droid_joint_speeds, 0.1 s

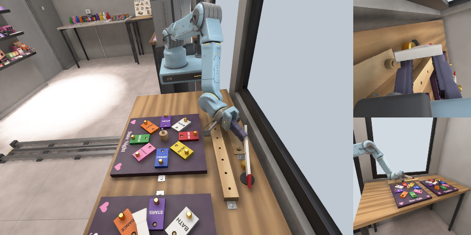R joints -25 65 -15 90 149 61 106, 764 223 35, 86 42 -27, 33 -7 94, 22. Torso joints 511. Base. Camera 1169 35 471, -78 -6 -62, 1 99 -10

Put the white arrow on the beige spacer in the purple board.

[0.00, -0.17, 0.02, 0.09, -0.02, -0.08, 0.03, 0.83, 0.000, 0.000, 0.000, 0.00]
